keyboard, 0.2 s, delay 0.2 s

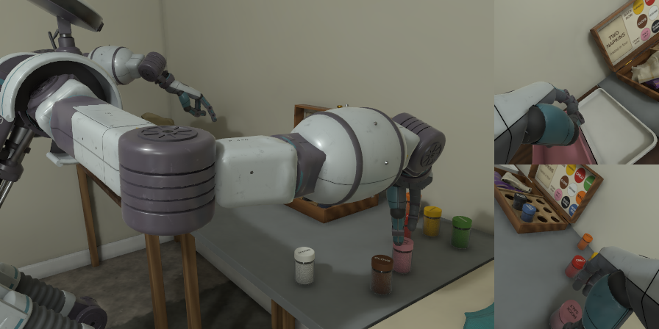R 318 399 834, 1 100 2, 48 -2 88, 57, tips 21 19 153, 30 97 154, 6 97 154. L -216 291 1609, 7 100 3, -89 8 -44, 0, tips 44 -96 117, 41 -136 150, 8 -50 80. Base. Camera 497, -1 28 96, 100 4 0

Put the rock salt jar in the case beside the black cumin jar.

R> f6 w1
